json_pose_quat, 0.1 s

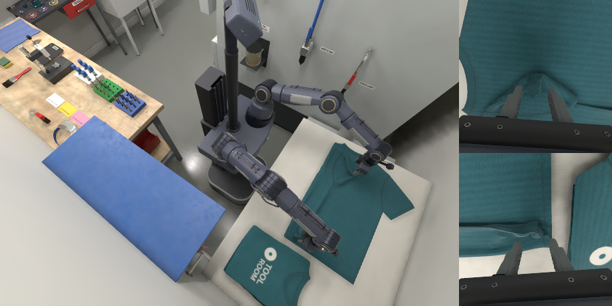R 596 -324 949, -18 0 -98, -1 -100 0, 44. L 689 151 950, 5 0 -100, -1 -100 0, 41. Base. Camera 364 -553 2055, -26 33 -91, 83 56 -3
{"right": {"position": [0.596, -0.324, 0.949], "rotation": [0.001, -0.996, 0.005, 0.089], "gripper": 0.044}, "left": {"position": [0.689, 0.151, 0.950], "rotation": [0.000, -1.000, 0.006, -0.026], "gripper": 0.041}, "base": [0.000, 0.000, 0.000]}

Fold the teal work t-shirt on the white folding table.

{"right": {"position": [0.596, -0.325, 0.952], "rotation": [0.000, -0.996, 0.005, 0.090]}, "left": {"position": [0.689, 0.151, 0.953], "rotation": [0.000, -1.000, 0.006, -0.025], "gripper": 0.043}}
